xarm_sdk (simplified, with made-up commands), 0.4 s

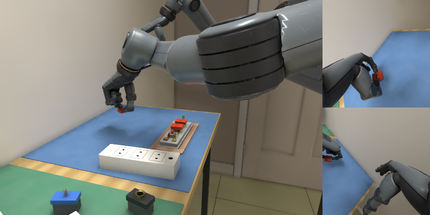R 533 -289 228, 0 0 -100, 100 0 0, 96, tips 17 -13 122, 29 106 123, 6 107 125, -18 107 121. L 600 -57 71, -1 3 -100, -81 59 3, 10, tips 17 -27 108, 25 -64 109, 6 -45 64, -13 -42 57. Base. Camera 425 622 296, 8 -95 -30, -100 -8 -1
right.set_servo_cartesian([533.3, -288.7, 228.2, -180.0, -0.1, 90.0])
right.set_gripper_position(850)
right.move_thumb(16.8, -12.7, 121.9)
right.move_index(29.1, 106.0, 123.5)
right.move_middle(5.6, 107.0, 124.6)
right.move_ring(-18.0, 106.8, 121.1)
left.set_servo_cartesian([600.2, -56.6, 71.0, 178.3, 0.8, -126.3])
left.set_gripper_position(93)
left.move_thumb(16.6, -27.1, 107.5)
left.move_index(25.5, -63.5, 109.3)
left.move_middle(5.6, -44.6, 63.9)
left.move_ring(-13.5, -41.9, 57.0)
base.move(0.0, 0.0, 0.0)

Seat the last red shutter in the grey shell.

right.set_servo_cartesian([533.3, -288.6, 228.1, -180.0, 0.0, 90.0])
left.set_servo_cartesian([534.2, -31.7, 69.9, 176.6, 0.8, -152.1])
left.set_gripper_position(0)
left.move_thumb(17.3, -31.8, 105.4)
left.move_index(24.4, -56.1, 105.9)
left.move_middle(5.6, -44.6, 63.8)
left.move_ring(-13.4, -42.3, 56.5)
